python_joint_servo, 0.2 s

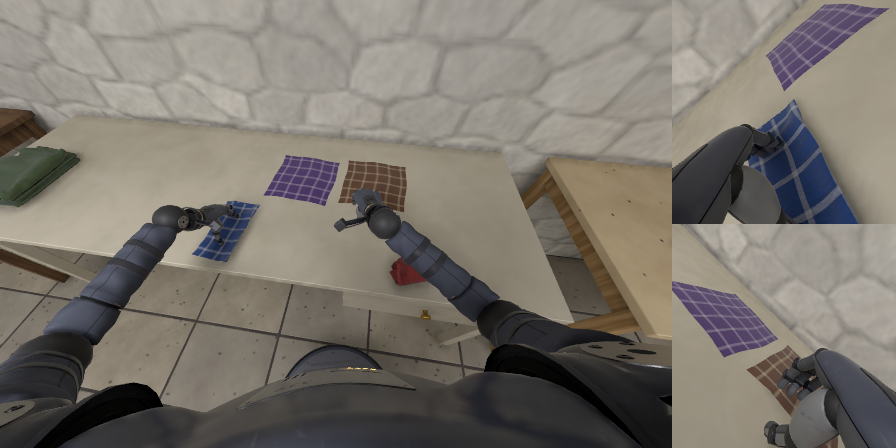R joints 19 25 -40 106 -6 -60 45, 574 -118 878, 34 3 -94, 94 8 34, 40, tips 15 19 125, 21 74 126, 4 74 125, -13 74 121, -28 77 109. L joints 23 44 -30 84 49 -49 0, 582 326 814, 2 -1 -100, -96 28 -2, 96, tips 16 9 123, 21 -104 125, 4 -106 125, -13 -107 121, -28 -104 102. Torso joints 753. Base. Head -5 55. Camera 121 -7 1454, 57 -5 -82, -9 -100 0
right.servo_j([0.333, 0.429, -0.695, 1.846, -0.102, -1.039, 0.789])
right.gripper.move(0.040)
right.move_thumb(0.015, 0.019, 0.125)
right.move_index(0.021, 0.074, 0.126)
right.move_middle(0.004, 0.074, 0.125)
right.move_ring(-0.013, 0.074, 0.121)
right.move_little(-0.028, 0.077, 0.109)
left.servo_j([0.406, 0.763, -0.526, 1.461, 0.849, -0.855, 0.004])
left.gripper.move(0.096)
left.move_thumb(0.016, 0.009, 0.123)
left.move_index(0.021, -0.104, 0.125)
left.move_middle(0.004, -0.106, 0.125)
left.move_ring(-0.013, -0.107, 0.121)
left.move_little(-0.028, -0.104, 0.102)
torso.move(0.753)
base.move(0.000, 0.000, 0.000)
head.move(-0.087, 0.959)

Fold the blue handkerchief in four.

right.servo_j([0.334, 0.428, -0.695, 1.844, -0.102, -1.040, 0.788])
left.servo_j([0.393, 0.757, -0.507, 1.460, 0.774, -0.862, 0.094])
left.gripper.move(0.095)
left.move_thumb(0.015, 0.008, 0.123)
left.move_index(0.021, -0.106, 0.125)
left.move_middle(0.004, -0.105, 0.125)
left.move_ring(-0.012, -0.107, 0.122)
left.move_little(-0.028, -0.103, 0.102)
